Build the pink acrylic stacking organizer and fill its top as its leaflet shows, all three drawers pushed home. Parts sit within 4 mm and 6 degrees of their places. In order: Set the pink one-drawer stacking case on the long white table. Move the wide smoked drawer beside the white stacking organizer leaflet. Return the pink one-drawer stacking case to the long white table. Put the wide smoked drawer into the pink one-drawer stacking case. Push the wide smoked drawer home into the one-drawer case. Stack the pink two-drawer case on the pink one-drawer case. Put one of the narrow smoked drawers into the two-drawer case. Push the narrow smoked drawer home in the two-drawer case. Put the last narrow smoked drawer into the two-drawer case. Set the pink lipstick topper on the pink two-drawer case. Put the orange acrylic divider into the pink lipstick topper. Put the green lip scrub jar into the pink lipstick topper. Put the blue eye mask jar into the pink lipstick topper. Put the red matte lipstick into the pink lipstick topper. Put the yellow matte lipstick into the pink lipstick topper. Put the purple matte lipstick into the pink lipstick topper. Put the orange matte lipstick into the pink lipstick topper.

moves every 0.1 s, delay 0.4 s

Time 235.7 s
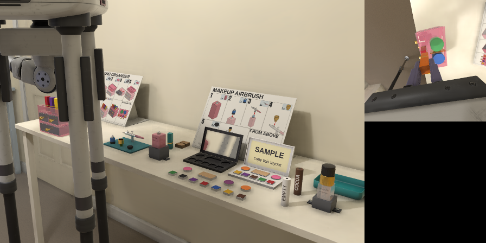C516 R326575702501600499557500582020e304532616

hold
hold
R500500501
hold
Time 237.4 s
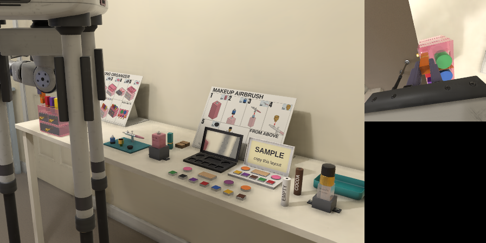C516 R322591705501600500558500581020e303540617

R500508499
R500508500
R501510500
R501511500
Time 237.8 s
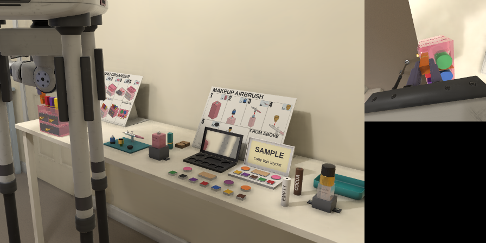C516 R322592704501600500558500581020e302541617

R500512500500500501500
R500511500
R500507500
hold
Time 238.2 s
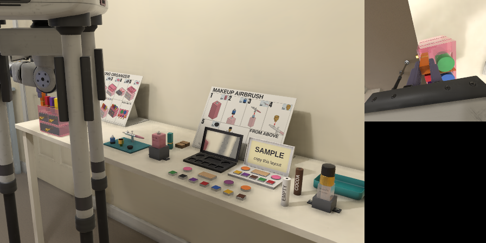C516 R322597704501600500558500581020e302543616

hold
R500500500500500500513
hold
hold
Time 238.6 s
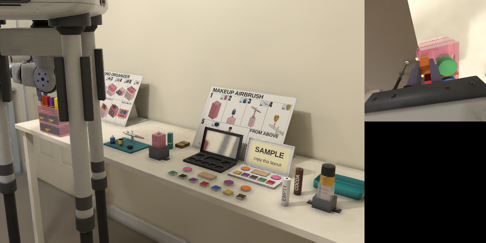C516 R322600704500600500558500581020e302544616

hold
hold
hold
hold
hold
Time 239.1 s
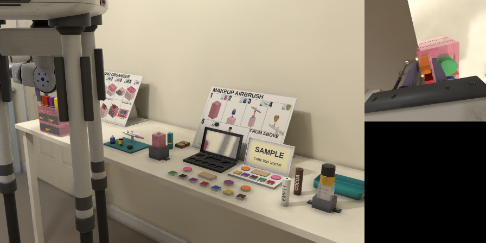C516 R322600704500600500558500581033e302544616

R500491500
R500480500
R500472499
R501469496500500500514
R504467488
R508467481500500500529
R509468477
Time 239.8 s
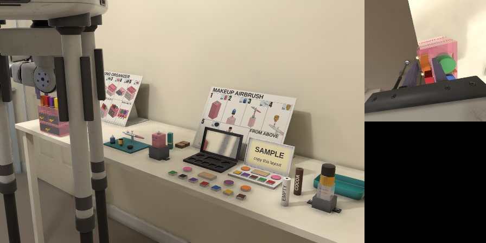C516 R322594704500600500558500581033e302541616

R510470476500500500537
R508475480
R506482485
R503490492
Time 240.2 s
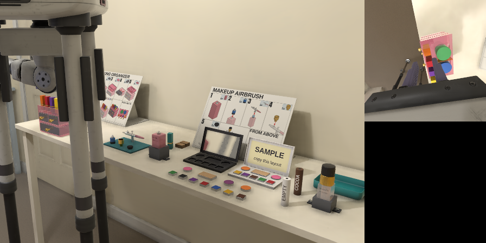C516 R325580698500600500558500581037e301533611

hold
hold
hold
hold
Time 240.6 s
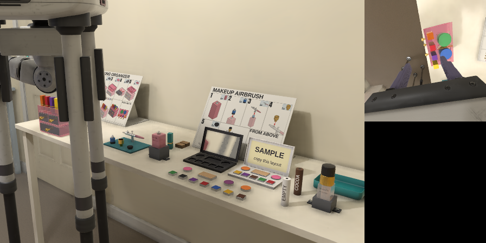C516 R328570691500600501558500581070e301529606

hold
hold
hold
hold
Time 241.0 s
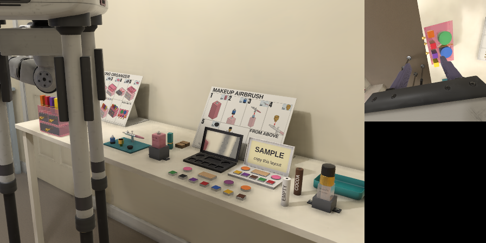C516 R328570690500600500558500581070e301529606

hold
hold
hold
hold
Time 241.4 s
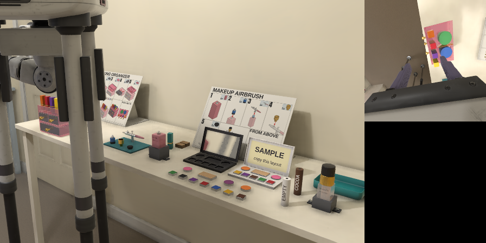C516 R328570691500600500558500581070e301529606

hold
